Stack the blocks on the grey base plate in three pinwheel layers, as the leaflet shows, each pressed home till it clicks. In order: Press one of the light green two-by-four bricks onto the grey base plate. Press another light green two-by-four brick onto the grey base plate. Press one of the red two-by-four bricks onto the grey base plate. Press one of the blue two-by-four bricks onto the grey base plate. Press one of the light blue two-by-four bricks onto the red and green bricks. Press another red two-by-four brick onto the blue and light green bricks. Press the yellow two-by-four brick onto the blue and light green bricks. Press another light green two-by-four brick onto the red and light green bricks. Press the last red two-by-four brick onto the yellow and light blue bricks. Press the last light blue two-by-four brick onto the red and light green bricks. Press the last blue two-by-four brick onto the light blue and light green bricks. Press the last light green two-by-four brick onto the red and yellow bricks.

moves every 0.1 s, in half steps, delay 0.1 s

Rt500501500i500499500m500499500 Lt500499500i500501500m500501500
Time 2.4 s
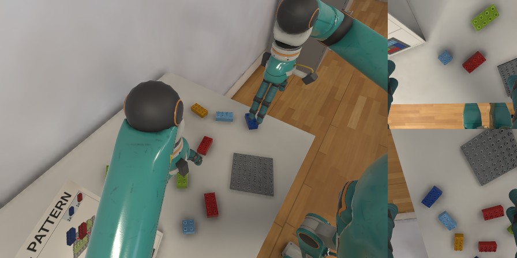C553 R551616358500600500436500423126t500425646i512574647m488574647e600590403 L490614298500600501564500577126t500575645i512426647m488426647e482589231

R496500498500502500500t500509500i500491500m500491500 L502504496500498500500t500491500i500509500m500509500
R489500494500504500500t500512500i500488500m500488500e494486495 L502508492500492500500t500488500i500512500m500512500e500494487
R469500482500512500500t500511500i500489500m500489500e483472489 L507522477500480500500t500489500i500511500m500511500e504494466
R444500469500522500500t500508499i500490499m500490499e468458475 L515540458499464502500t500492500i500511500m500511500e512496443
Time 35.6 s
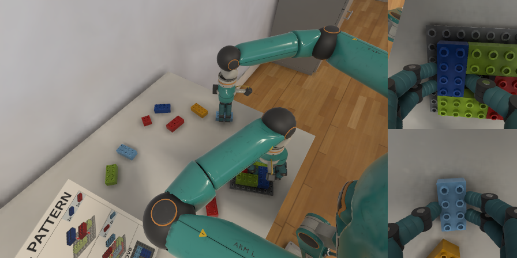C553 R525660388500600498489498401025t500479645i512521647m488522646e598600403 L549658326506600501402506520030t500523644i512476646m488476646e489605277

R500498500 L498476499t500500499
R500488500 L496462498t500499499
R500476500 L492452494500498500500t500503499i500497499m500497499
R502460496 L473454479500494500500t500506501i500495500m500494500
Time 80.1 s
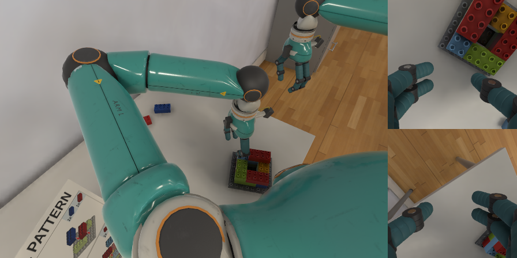C553 R574626389503600494541493409045t500468645i512531647m488531647e639574361 L525637339498600505534506406044t500531645i512470647m488470647e456565328

L384502515499412502500
L384502515499412502500
L384500515500412500500
L384500515500412500500
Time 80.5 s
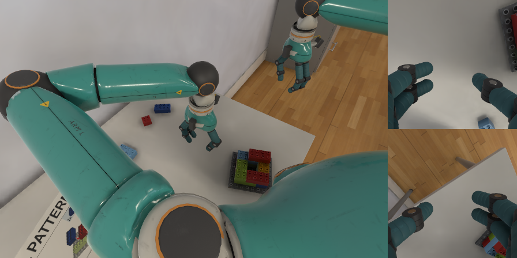C553 R574626389503600494541493409045t500468645i512531647m488531647e639574361 L499638342496600502585505448046t500532645i512469646m488469647e437564312

L383500516502410501500e456484428
L383500516501410503500
L384500515500412500500
L384502515500412500500
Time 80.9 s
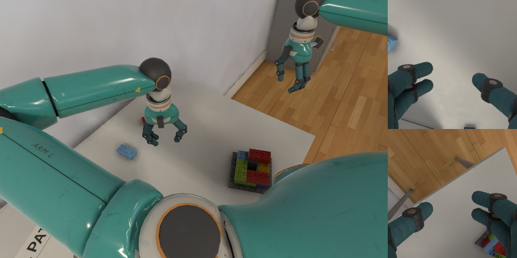C553 R574626389503600494541493409045t500468645i512531647m488531647e639574361 L474638346496600499599504513046t500532645i512469646m488469647e427562295

L384514515502412501500
L384526515502414501500
L397538512502424501500
L416542510501436503500e496508491
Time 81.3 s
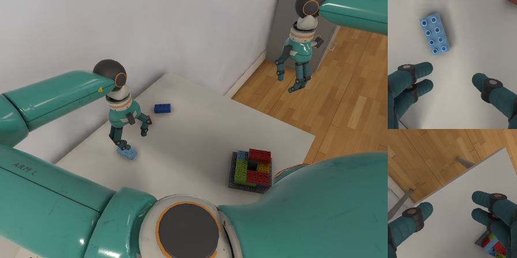C553 R574626389503600494541493409045t500468645i512531647m488531647e639574361 L449641349498600498570503571046t500532645i512469646m488469647e422562284

L445534506501458503500
L473522504502478501500
L491512500
L497504501
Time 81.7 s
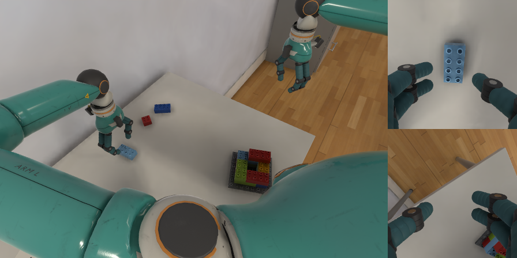C553 R574626389503600494541493409045t500468645i512531647m488531647e639574361 L438648350499600497548503588046t500532645i512469646m488469647e421564283

hold
hold
L503514499
L503528499
L503540499
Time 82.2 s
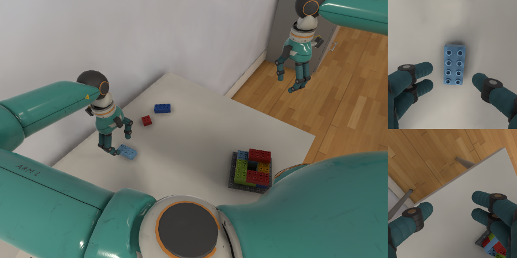C553 R574626389503600494541493409045t500468645i512531647m488531647e639574361 L438649350498600498548503588046t500532645i512469646m488469647e421564283

L502544501t500496500i500503500m500503500
L502536501t500495499i500504499m500504499
L500524500t500498500i500503500m500503500
Lt500494499i500505499m500505499
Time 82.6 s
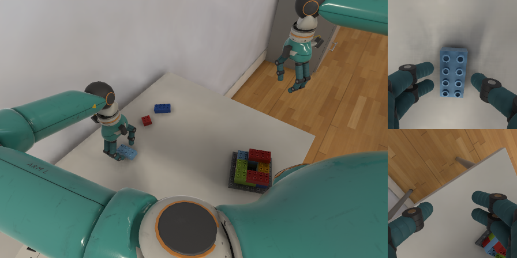C553 R574626389503600494541493409045t500468645i512531647m488531647e639574361 L439658350498600497548503588041t500530645i512471646m488471646e422568286

L500504500t500488497i500509498m500510498
Lt500498500i500502500m500502500
Lt500492498i500507499m500507499
Lt500484495i500513497m500513497
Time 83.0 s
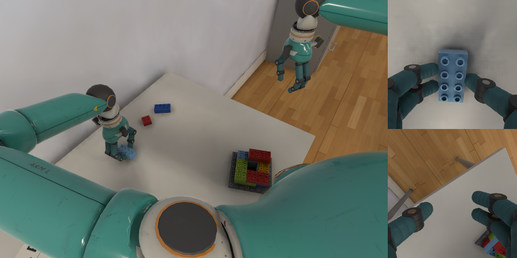C553 R574626389503600494541493409045t500468645i512531647m488531647e639574361 L439659350498600498548503588029t500523644i512477645m488477645e422569286

Lt500478491i500518494m500518494
Li500516495
Lt500478491i500518494m500518494
hold
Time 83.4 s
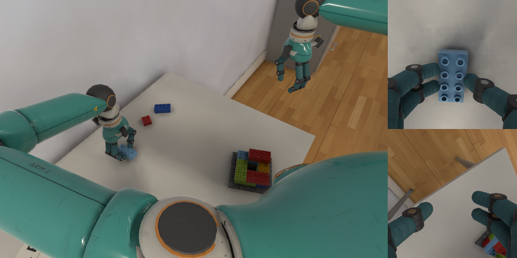C553 R574626389503600494541493409045t500468645i512531647m488531647e639574361 L439659350498600498548503588026t500521644i512478645m488478646e422569286

hold
L500486500
L500468500
L503448499
L511432497498498499500
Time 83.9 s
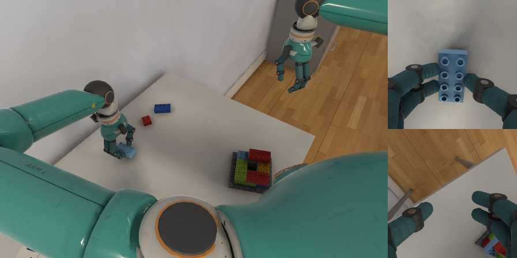C553 R574626389503600494541493409045t500468645i512531647m488531647e639574361 L439654350498600498548503588026t500521644i512478645m488478646e422568285

L534428491498496499500
L562432485500496500500e502466492
L591450477500494500500
L608470470498490499500
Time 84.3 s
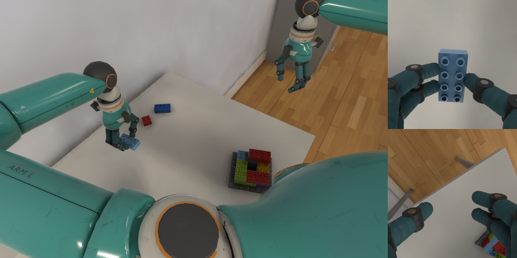C553 R574626389503600494541493409045t500468645i512531647m488531647e639574361 L449639347498600498546503589026t500521644i512478645m488478646e422561282

L616488468498490499500
L618496469498490499500
L619500469498490499500
L618500469498490499500e528502564
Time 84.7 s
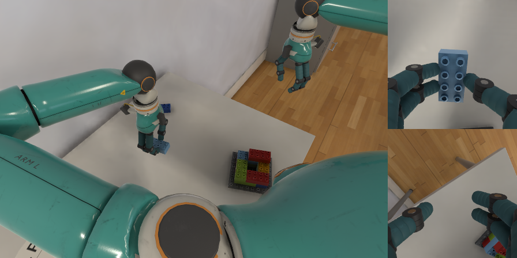C553 R574626389503600494541493409045t500468645i512531647m488531647e639574361 L474637340499600497539503592026t500521644i512478645m488478646e424560288

L618498469498490499500
L619498467498490499500
L618498469501490498500
L618500469501490498500
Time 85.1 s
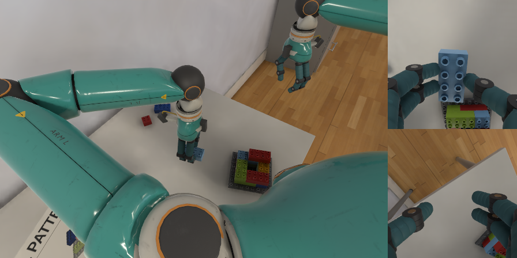C553 R574626389503600494541493409045t500468645i512531647m488531647e639574361 L500637333499600496532504595026t500521644i512478645m488478646e432562304

L618502469498490499500e585506589
L615502469498490499500
L602508472500490500500
L585514474500492500500
